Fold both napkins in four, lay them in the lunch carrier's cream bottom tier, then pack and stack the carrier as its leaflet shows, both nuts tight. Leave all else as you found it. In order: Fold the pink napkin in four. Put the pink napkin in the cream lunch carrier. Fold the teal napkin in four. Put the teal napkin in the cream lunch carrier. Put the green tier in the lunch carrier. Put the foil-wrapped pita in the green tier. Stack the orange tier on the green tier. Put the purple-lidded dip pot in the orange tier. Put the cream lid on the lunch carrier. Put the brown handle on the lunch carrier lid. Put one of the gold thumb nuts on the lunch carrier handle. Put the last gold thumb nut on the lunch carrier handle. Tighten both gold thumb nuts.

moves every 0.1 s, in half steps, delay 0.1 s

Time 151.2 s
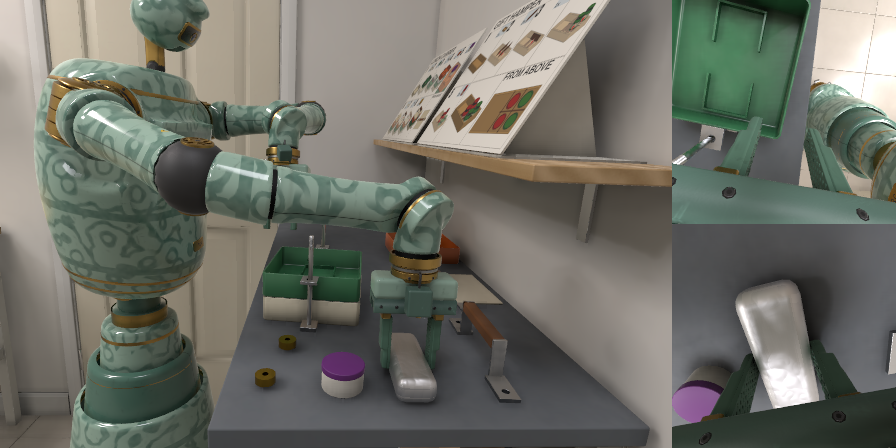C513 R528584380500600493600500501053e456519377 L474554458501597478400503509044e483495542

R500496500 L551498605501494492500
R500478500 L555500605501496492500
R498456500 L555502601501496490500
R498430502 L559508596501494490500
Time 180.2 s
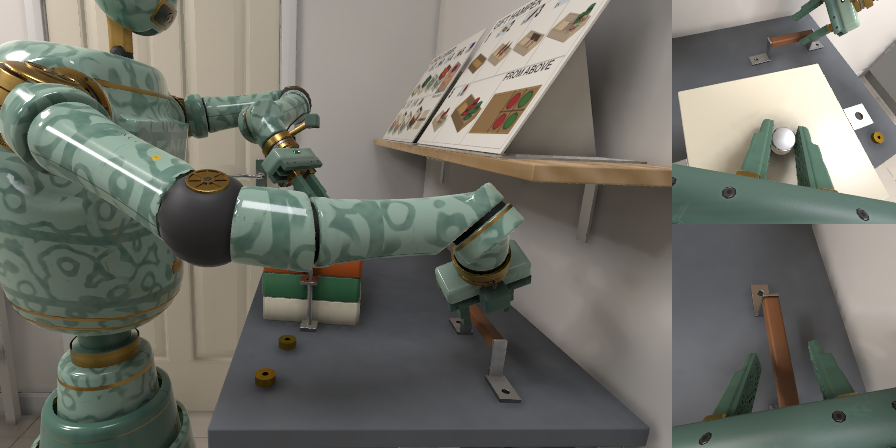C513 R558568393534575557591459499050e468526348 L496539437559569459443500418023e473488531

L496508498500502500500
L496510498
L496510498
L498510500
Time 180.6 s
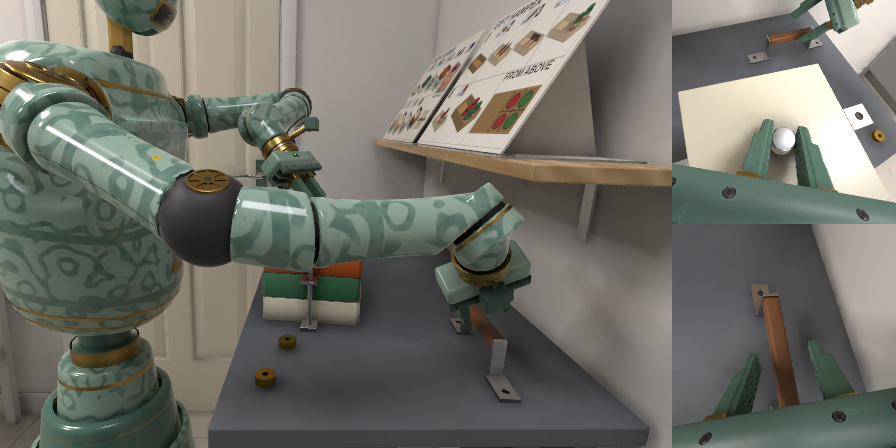C513 R558568393534575557591459499050e468526348 L496541436559569458442500419023e474489530

L498510500
L498510500
L498510500
L498510500
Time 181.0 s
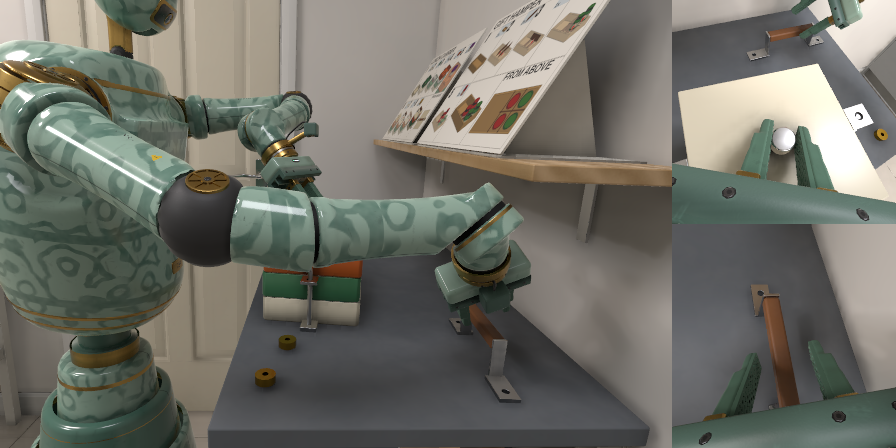C513 R558568393534575557591459499050e468526348 L495544436559569458442500419023e474491530

L498510502
L498510502
L498510500
L498510500
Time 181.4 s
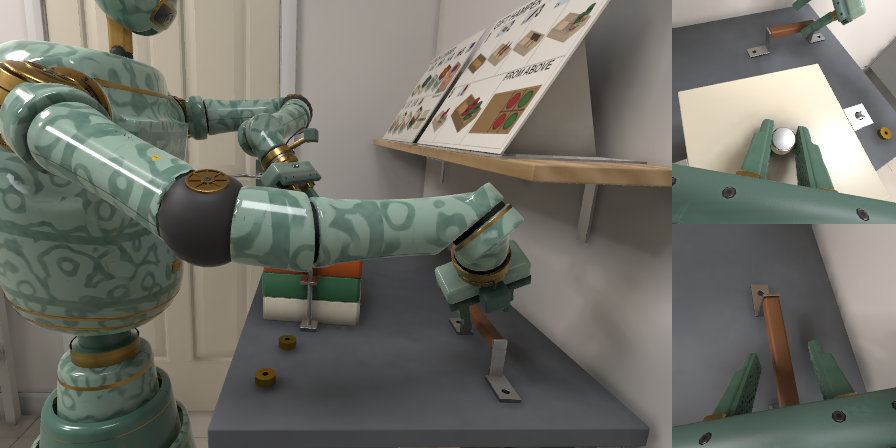C513 R558568393534575557591459499050e468526348 L495546436559569458442500419023e474493530

L500510500
L500508500
L498508500
L498510500
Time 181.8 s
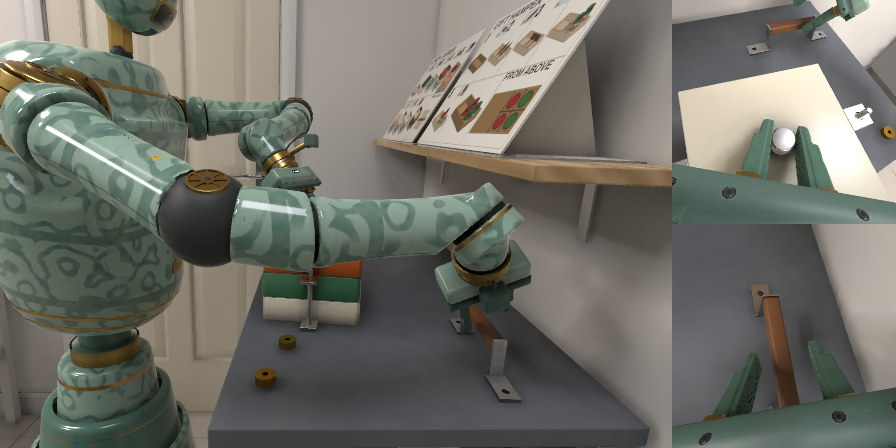C513 R558568393534575557591459499050e468526348 L496549436559569458442500419023e475495530

L498510502
hold
hold
R500514510 L498498500500500500521
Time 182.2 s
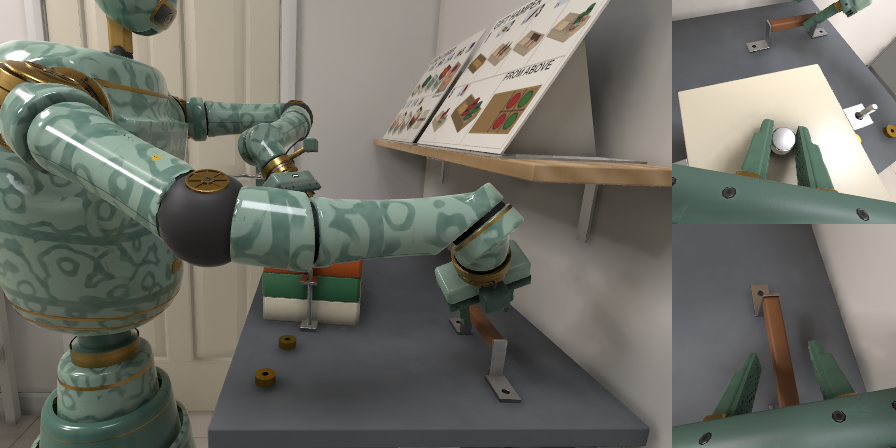C513 R558568393534575557591459499050e468526348 L495550436559569458442500419023e475497530

R501530520
R505538520500502500500
R507532514 L498496500
R504518508 L494480504
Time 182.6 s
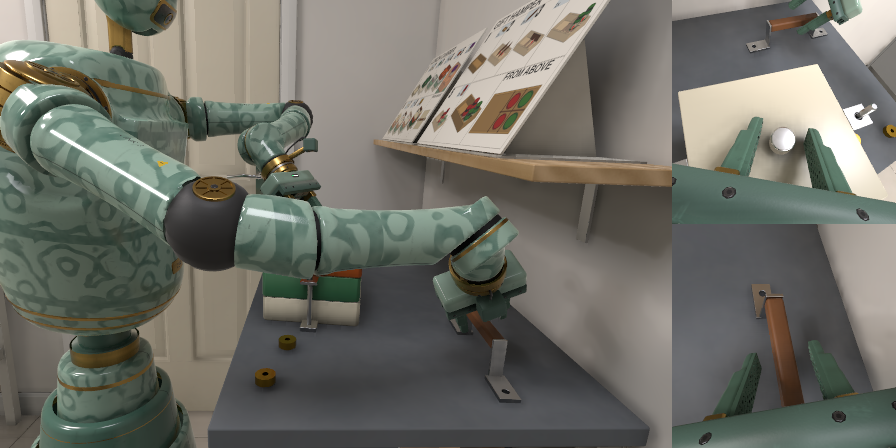C513 R559574396534575557591459499050e469528351 L495550436559569458442500419044e475497530

R500504502 L490460510
L485442527502494506500
L482436547503486514500
L485452575505476526500
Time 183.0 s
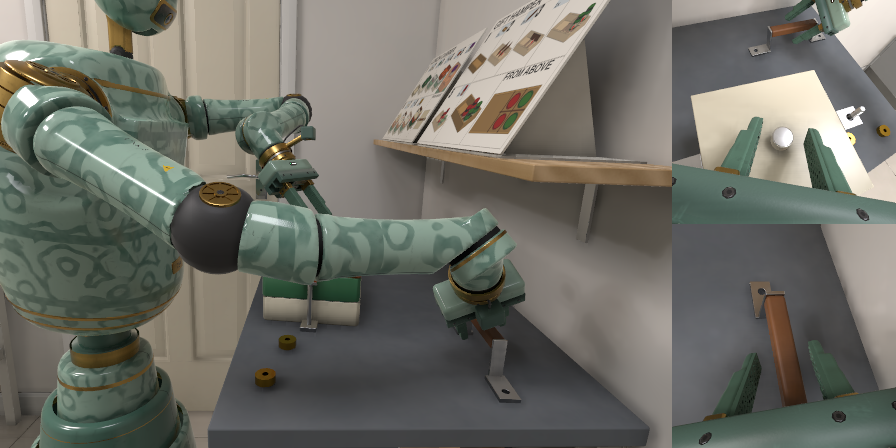C513 R560576397534575557591459498050e470529352 L494543439559570459443500418044e473491532

L488474598507468534500
L490486608509462538500
L490488610508462540500
L490488610508462542500
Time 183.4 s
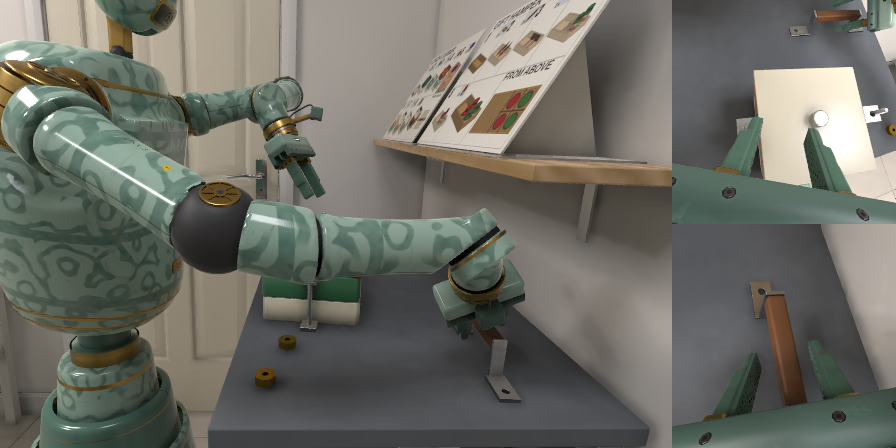C513 R560576397534575557591459498050e470529352 L491536457549583474462493408044e465480544

L488488610508462542500
L488486608508462540500
L488486608510460540500
L488486606510462540500
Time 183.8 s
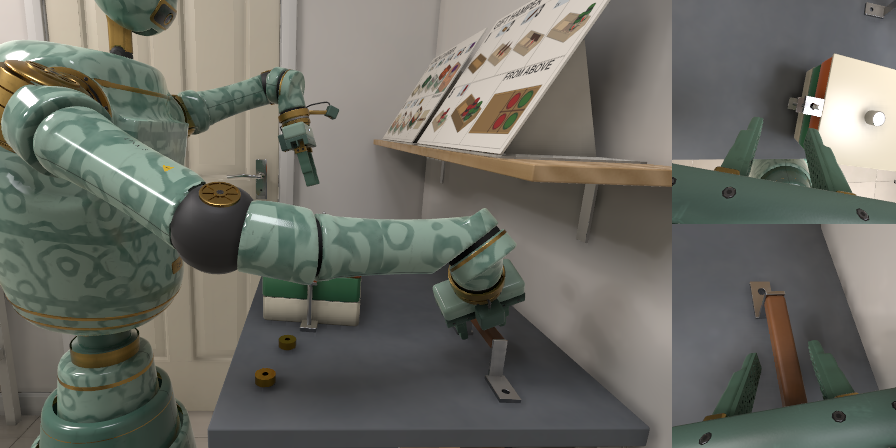C513 R560576397534575557591459498050e470529352 L489533480528595489491492401044e455475556

L488486598509466538500
L489488574507474530500
L492492548505482520500
L495496524504490510500
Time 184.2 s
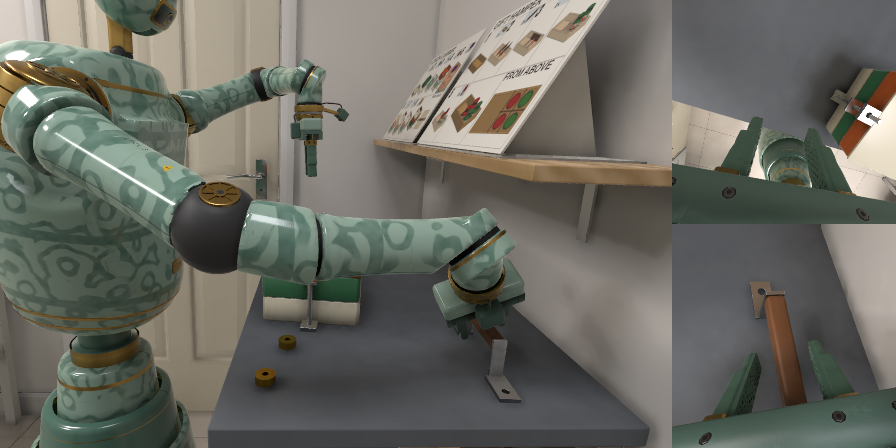C513 R560576397534575557591459498050e469529352 L487531500504600499516498401044e447473563

hold
L500500502
hold
R500498500500500500460
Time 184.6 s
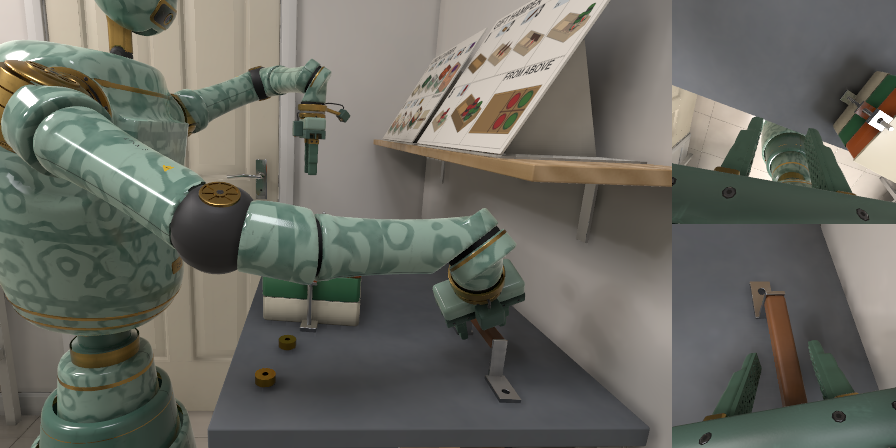C513 R560576397534575557591459498050e470529352 L487530503500600500520500402044e446472563

R500498500500500500460
R500498502500500500460
R498502502500500500490
R498500502500500500490
